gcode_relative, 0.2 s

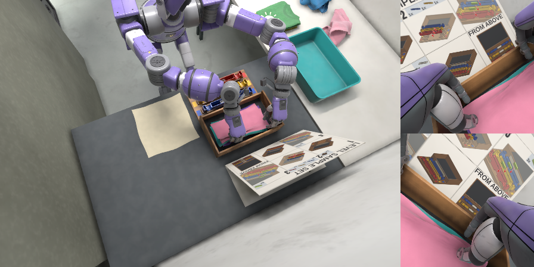R 706 105 62, 8 -10 -99, 99 9 7, 12, tips 15 28 124, 15 66 126, 7 44 74, -10 41 66. L 688 273 59, 5 -21 -98, -99 8 -7, 13, tips 15 -28 124, 15 -67 125, 7 -44 74, -10 -40 66. Base. Camera 918 -153 933, -29 13 -95, 31 95 4

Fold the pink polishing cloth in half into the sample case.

T1 G91 G1 X-1.0 Y-0.1 Z9.0 A0.0 B0.0 C0.0 S11.4
T2 G91 G1 X-1.0 Y0.0 Z8.0 A0.0 B0.0 C0.0 S12.6
